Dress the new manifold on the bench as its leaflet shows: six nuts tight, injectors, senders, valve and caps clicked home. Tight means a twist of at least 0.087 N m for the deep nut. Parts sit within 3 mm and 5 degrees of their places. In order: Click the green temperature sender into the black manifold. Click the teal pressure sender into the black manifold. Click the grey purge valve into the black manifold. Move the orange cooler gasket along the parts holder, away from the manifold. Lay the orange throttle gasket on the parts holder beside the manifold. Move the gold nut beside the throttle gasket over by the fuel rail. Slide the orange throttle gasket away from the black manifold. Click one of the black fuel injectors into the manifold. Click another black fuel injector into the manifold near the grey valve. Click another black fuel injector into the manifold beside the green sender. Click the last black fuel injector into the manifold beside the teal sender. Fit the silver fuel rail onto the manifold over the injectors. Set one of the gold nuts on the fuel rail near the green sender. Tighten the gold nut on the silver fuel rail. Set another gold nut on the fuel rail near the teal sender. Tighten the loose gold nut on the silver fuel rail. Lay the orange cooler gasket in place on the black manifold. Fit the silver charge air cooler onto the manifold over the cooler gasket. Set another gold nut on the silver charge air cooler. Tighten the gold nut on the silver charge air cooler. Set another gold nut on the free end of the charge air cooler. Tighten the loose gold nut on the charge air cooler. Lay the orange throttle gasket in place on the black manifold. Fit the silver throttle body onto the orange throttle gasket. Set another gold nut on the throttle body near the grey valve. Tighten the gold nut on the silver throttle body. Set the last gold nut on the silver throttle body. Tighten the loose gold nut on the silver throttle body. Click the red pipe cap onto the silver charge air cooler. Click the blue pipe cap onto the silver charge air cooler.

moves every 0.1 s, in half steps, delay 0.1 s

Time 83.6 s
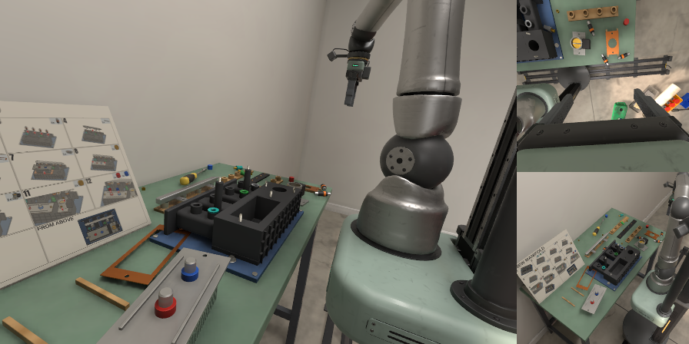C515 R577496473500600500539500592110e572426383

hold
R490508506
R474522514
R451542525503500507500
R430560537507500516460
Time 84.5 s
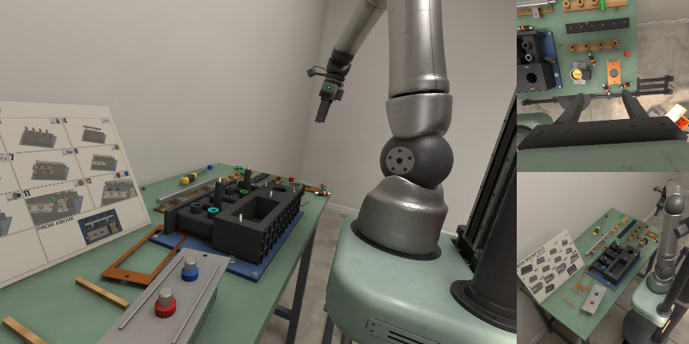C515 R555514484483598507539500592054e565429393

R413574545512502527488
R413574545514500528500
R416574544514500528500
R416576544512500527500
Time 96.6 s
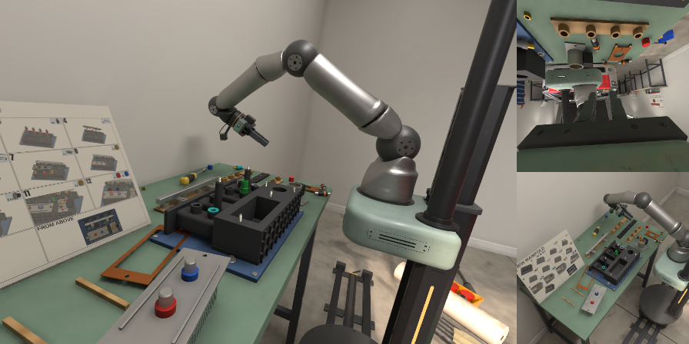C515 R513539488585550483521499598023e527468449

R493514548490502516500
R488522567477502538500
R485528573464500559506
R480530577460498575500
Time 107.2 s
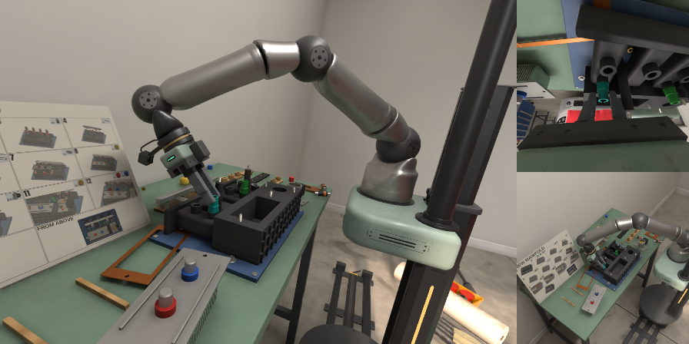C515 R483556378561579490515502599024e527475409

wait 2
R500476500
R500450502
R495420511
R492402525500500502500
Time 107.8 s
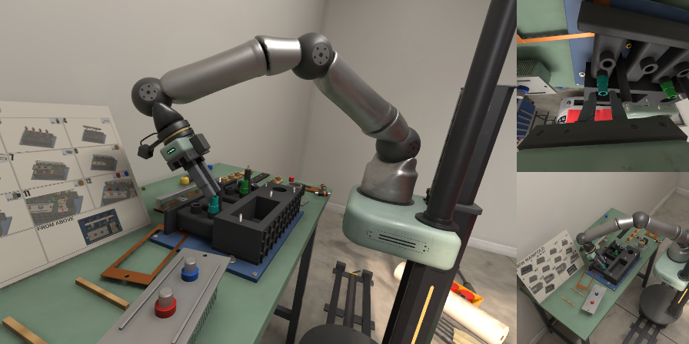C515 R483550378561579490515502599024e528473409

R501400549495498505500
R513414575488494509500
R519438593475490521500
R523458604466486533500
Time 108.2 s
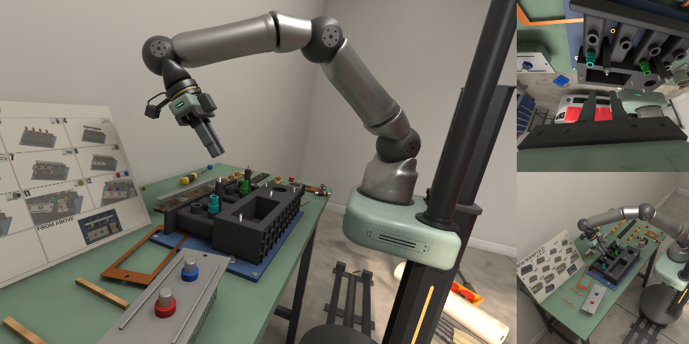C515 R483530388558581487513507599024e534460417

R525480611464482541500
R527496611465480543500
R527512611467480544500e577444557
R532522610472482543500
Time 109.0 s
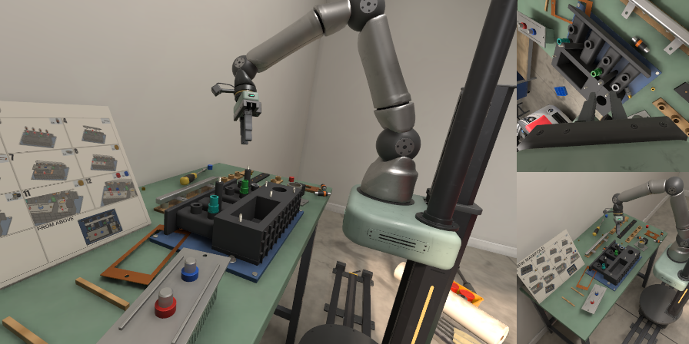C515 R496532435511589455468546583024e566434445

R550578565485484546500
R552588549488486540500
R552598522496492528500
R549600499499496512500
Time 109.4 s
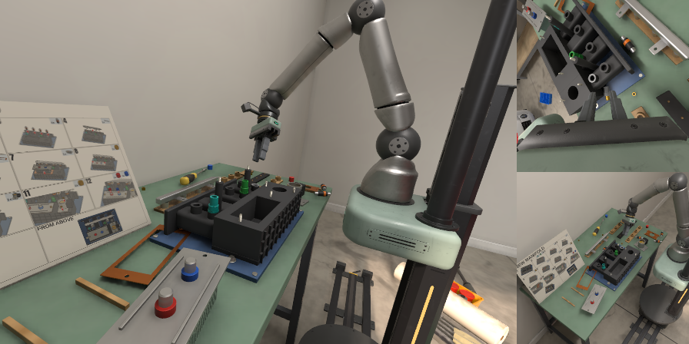C515 R507549450487582444444540572024e569434455

R539580484
R523552481
R511526486
hold
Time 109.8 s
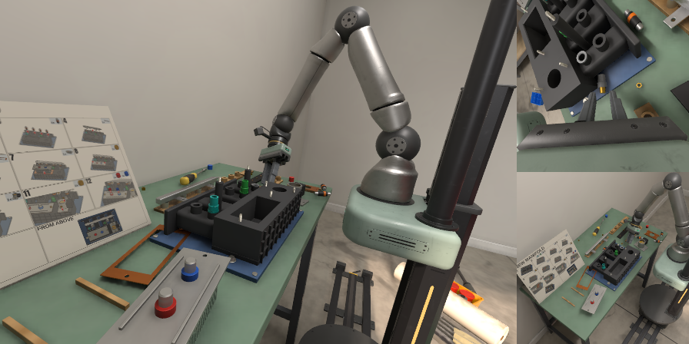C515 R515566448484581444441538571024e563439462

hold
hold
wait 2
R498500500
hold
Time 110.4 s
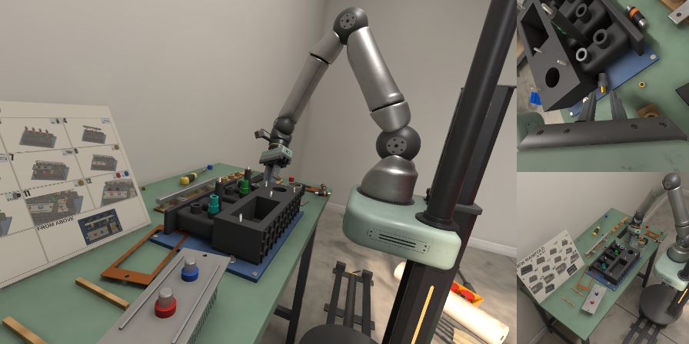C515 R516567447484581444441538571024e563439463

hold
hold
R501512494503500505500
R503524488506500510500
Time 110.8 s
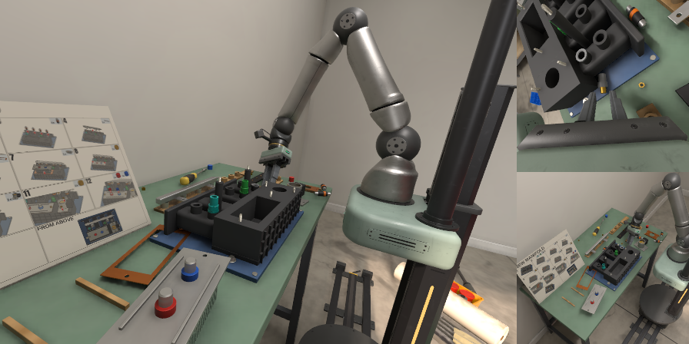C515 R515568447483581444441537571024e563439463

R503530486504500509500
R503532486503500507500
R501530486e482514508
R500522490e483512504
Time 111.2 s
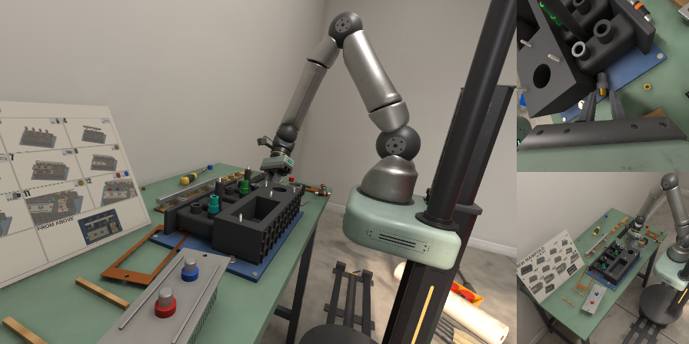C515 R516574444479582446439532572024e560441466

R499512494
hold
hold
R500500500502500500476
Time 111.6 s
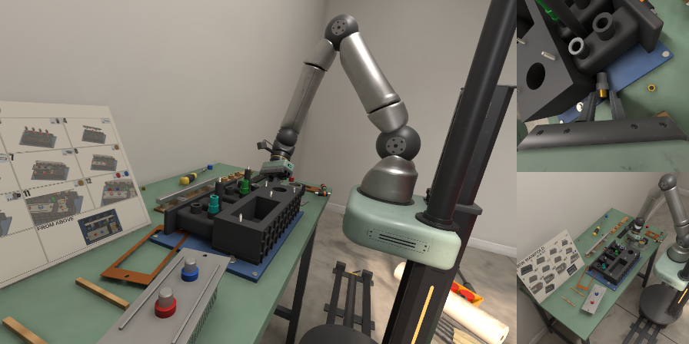C515 R516576443479582446439531572024e558443466

hold
hold
hold
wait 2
R500480510
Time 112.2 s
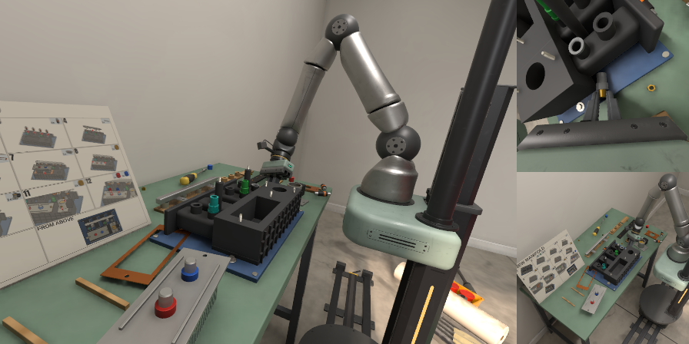C515 R516577443478582447438531573012e558443466

R495458521500500502500
R477448544501494504500
R453448567504488507500
R434458581508484508500
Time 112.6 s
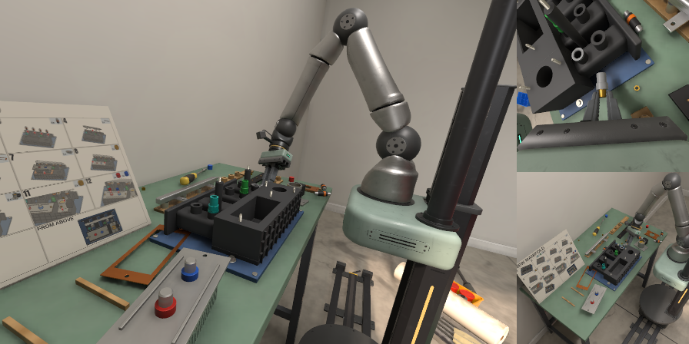C515 R513568450478582447436529571012e563439464

R423470583510480511500
R417484583509478512500
R414490585509478512500
R415498583509480512500e452544530
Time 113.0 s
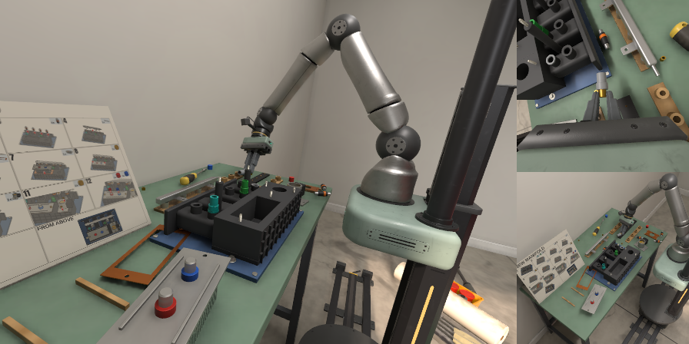C515 R496562468480584449423519561012e559443467

R415504583509480512500
R413512580509478512500
R413518580509480512500
R416532577509480512500
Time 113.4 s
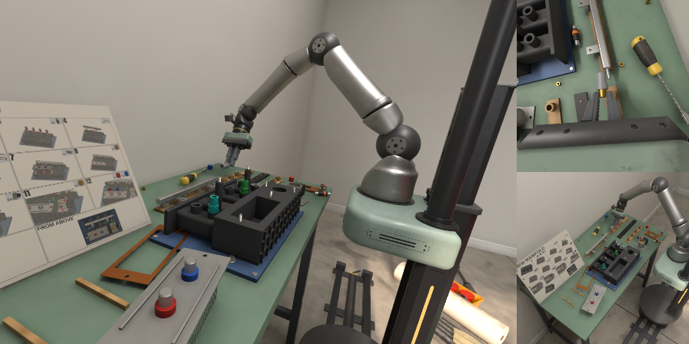C515 R477563487481586452413508549012e548454475

R425542567510482511500
R448546545506490508500
R473540520503496505500
R490524506
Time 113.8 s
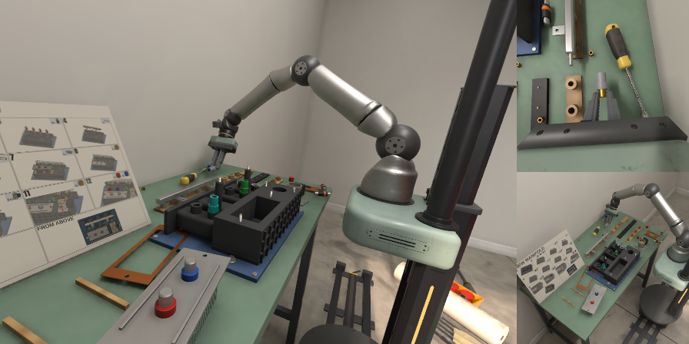C515 R464572499481587454408500539012e539471483

R496508501500500500500
R500500500
hold
hold
hold
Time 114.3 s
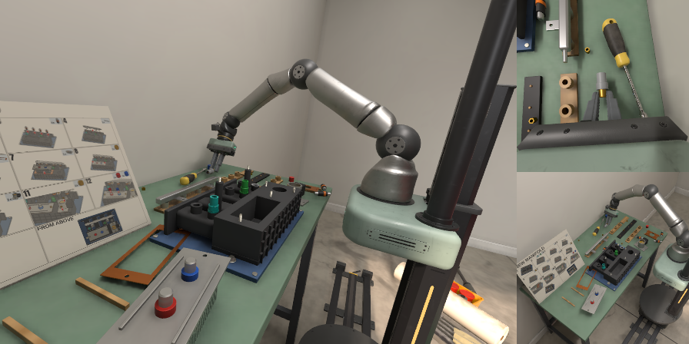C515 R463574499481587454408500539012e537474484

R500512500
R498522500
R498524500e492514500
R500520500e492512498
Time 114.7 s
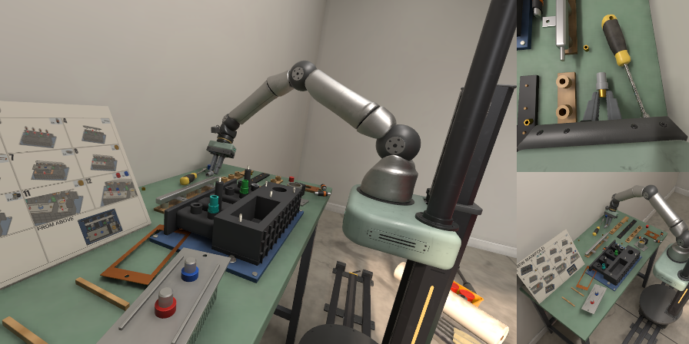C515 R462577499481587454408500539012e537475484

R500512498
hold
hold
R500500500
R500500500500500500513
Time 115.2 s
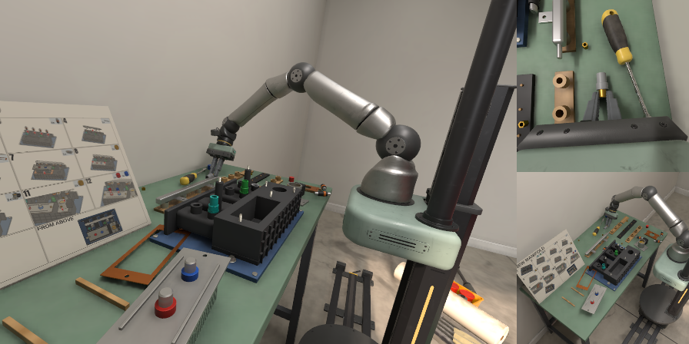C515 R462579499481587454408500539012e536477484

hold
hold
hold
hold
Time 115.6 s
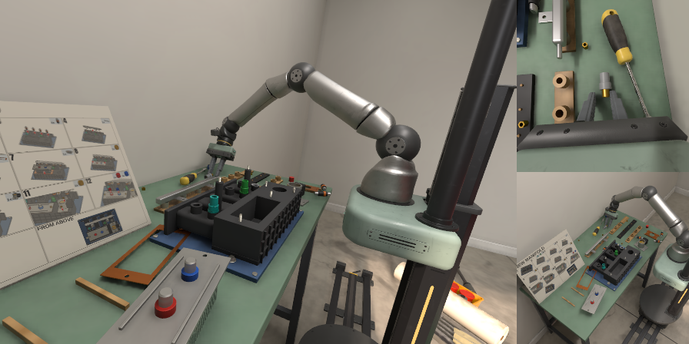C515 R462579499481587454408500539025e536477484

hold
hold
R500486500502500499500
R499474498509500496500
R496474491530500486500
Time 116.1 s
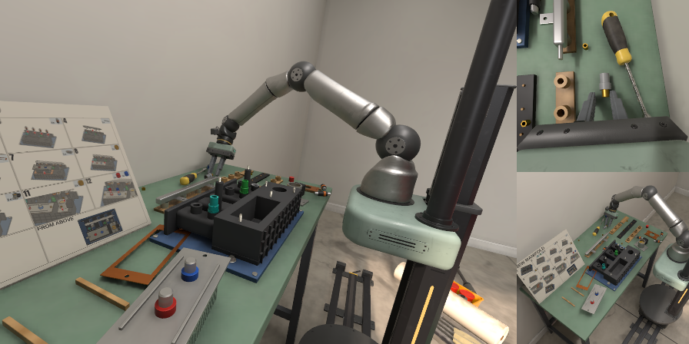C515 R462577499481588456408500539025e536476484

R495480485551500477505
R493482478566500470500
R490482479578500467500
R489482477582500466500e450520328
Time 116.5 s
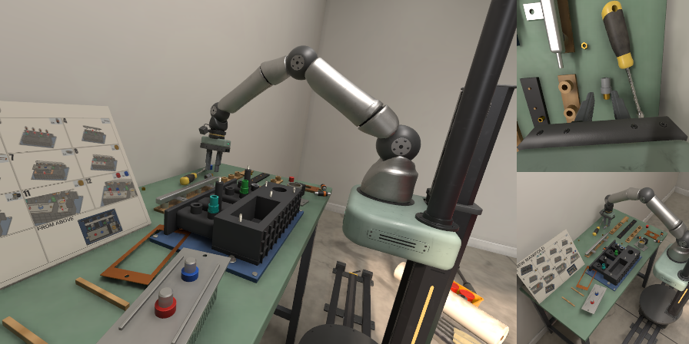C515 R461573496498600494408501539030e531468464

R487482474581500468500e451550332
R487482474577500469500e457576350
R487486474573500470500e465592377
R490498479554500478500e474582418
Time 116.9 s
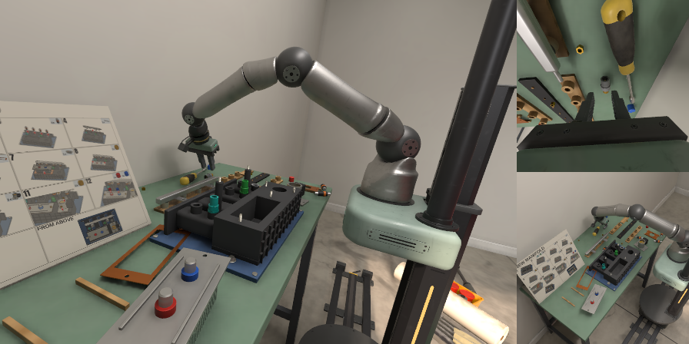C515 R459569491521585549408500539030e521477430

R495508486532500487500
R499508498516500493500
hold
hold
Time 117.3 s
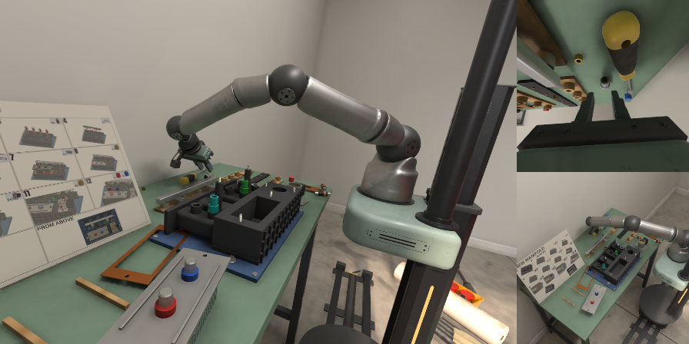C515 R458570488528570566408500539030e517490418

hold
hold
hold
R502502500
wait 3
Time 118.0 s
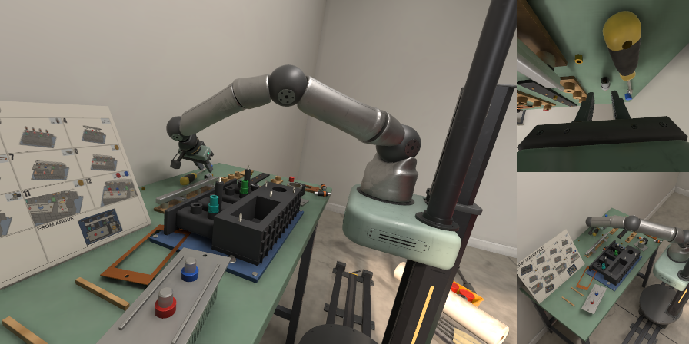C515 R458570488528570566408500539030e517490418

R498510508498502500496
R498520518
R499528520
R503528515
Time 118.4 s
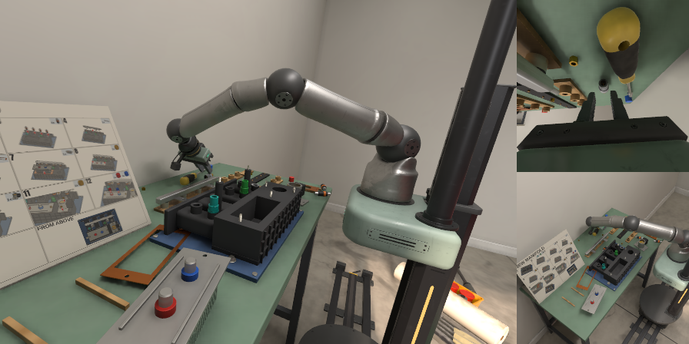C515 R458573491529570565408500540026e516492420

R504526511500502500500
R504522509
hold
hold
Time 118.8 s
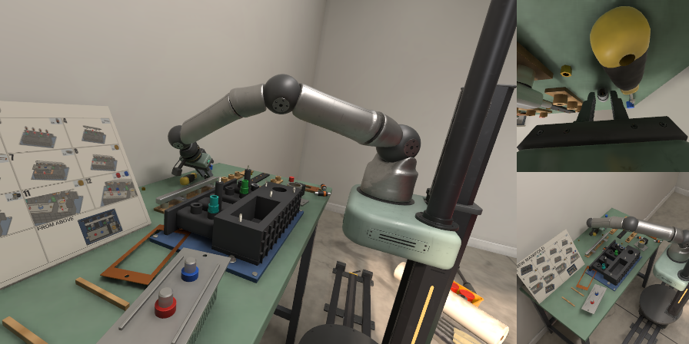C515 R458578493529570565409500541026e515495422

R500500500500500500474
hold
hold
hold
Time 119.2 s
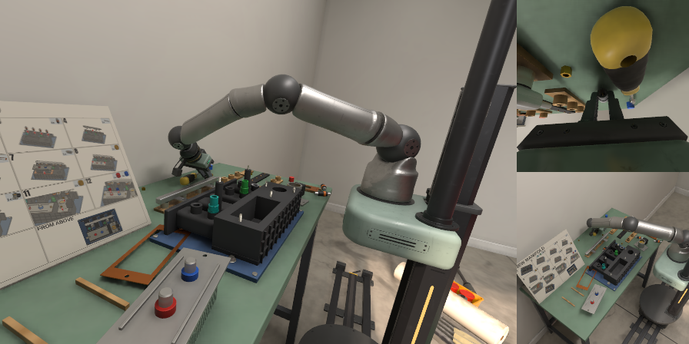C515 R458578493529570565409500541016e515496422

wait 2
R503478497498498500500
R509454488492498498500
R527438465474494490500
R544436445451490480500
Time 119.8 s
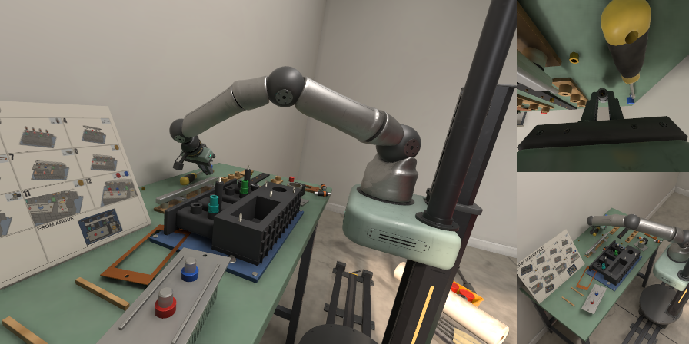C515 R460571491529573561408504539016e516491422

R559438425434486476500e546396542
R568442413423482476500e552400551
R572448404420478483500e557406556
R574452402416478489500e561416557
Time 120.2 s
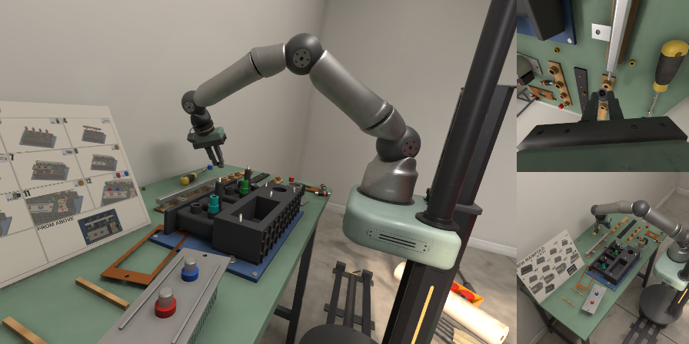C515 R473558474537590524407534517016e526469430

R577456397415476495500
R576458396416476501500
R576464396418478510500
R573472398418480516500
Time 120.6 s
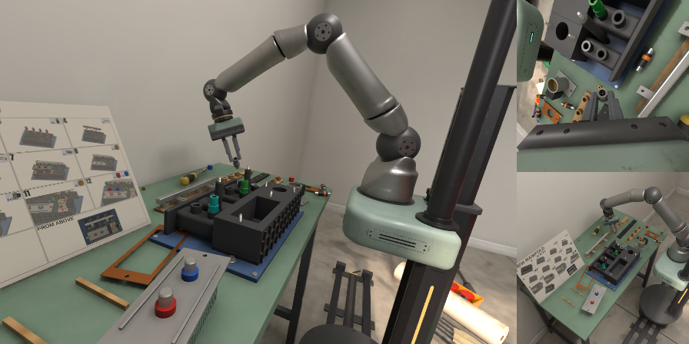C515 R489549452538589475408533478016e539452441

R567484407430484519500e541470534
R559500421443490517500e528482523
R541518446465494510500
R521528472483498504500
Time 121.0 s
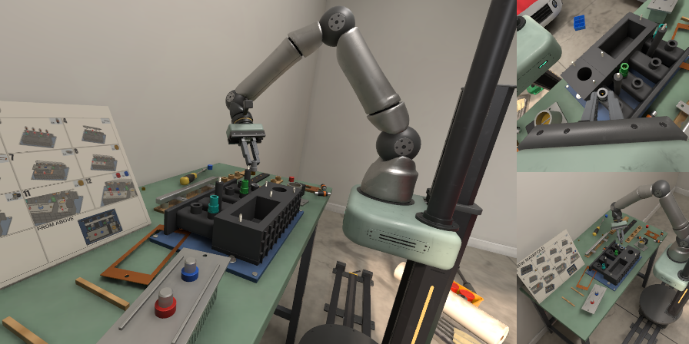C515 R503547433532573440409506458016e549445449

R509520488
R503508497498500501500
R500500500
hold
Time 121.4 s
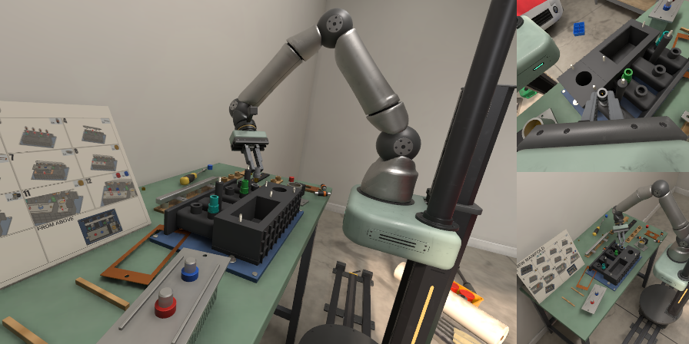C515 R505551431532570436410502457016e548445451

R500502502
R500510502502500500500
R500516500
R500520500
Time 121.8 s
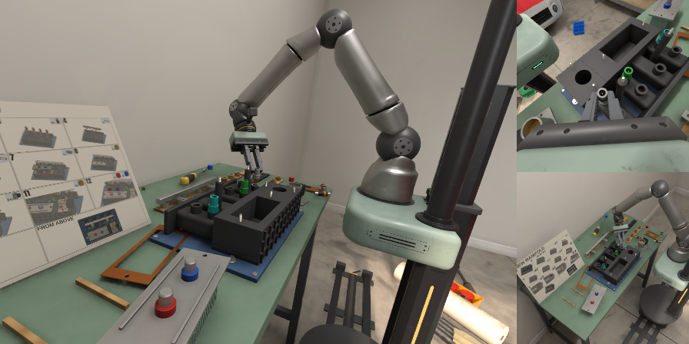C515 R505552431532571437410502457016e548446451

R500520500
R500520498
R500524498
R503526497
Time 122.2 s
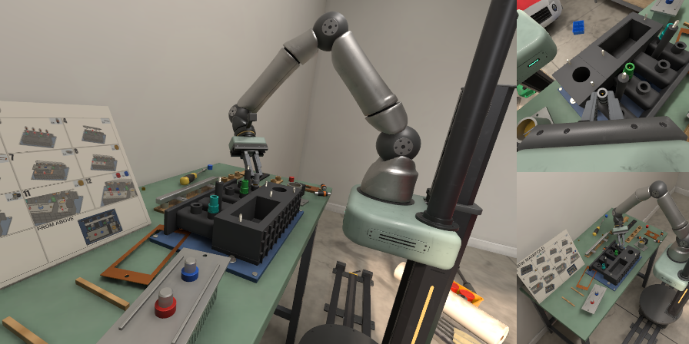C515 R505556431531571436409502458016e546448451

R503526495
R503524495
R503520497
R502510499
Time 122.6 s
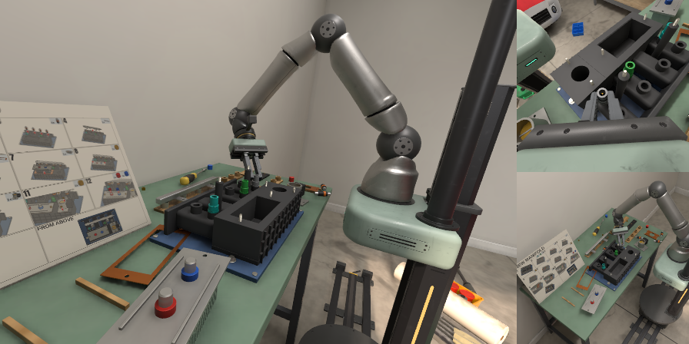C515 R505557431531569435409501458016e544449452

R500498502
R500496502
hold
hold
